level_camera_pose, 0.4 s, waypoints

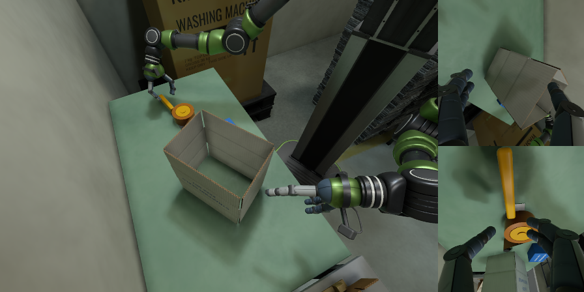R -289 644 722, 23 93 -29, 78 0 62, 51, tips 0 -35 146, 12 34 147, -12 34 147. L 157 491 157, -60 79 15, -79 -61 6, 126, tips 0 72 146, 12 -71 147, -12 -71 147. Base. Camera 1553, -4 84 55, 100 5 0
R428661431523593471578500562051t500500500i500500500m500500500 L539623289440579515421439506126t500500500i500500500m500500500 B500500500

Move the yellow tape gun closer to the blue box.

R430678428523593470579500562037t500510499i500492499m500492500 Lt500499500i500501501
